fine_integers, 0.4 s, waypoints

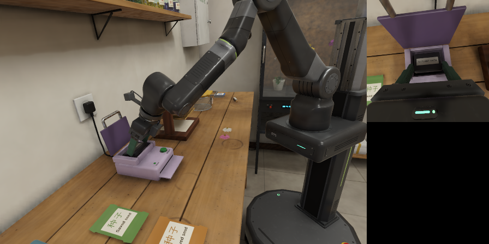R 748 -125 86, 36 -37 -86, -72 -69 0, 75. Camera 825 466 397, -36 -85 -39, -90 42 -10
74837,-12536,8628,26118,-11135,7230,7510

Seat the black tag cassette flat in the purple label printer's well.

74819,-12563,8541,26103,-11065,7230,9210
